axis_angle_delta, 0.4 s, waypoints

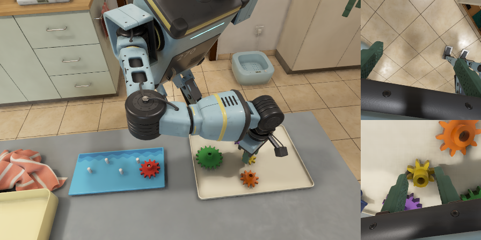R 545 -152 31, 0 1 -100, 4 -100 -1, 42. L 443 562 264, 0 0 -100, 0 -100 0, 110. Base. Camera 711 -571 673, -52 41 -75, 65 76 -3

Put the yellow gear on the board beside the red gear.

right position: 0.0 0.0 -0.2; rotation: 0.38 -0.92 -0.12 0.1; gripper: 0.2
left position: 0.0 0.0 0.0
base: 0.0 0.0 0.0
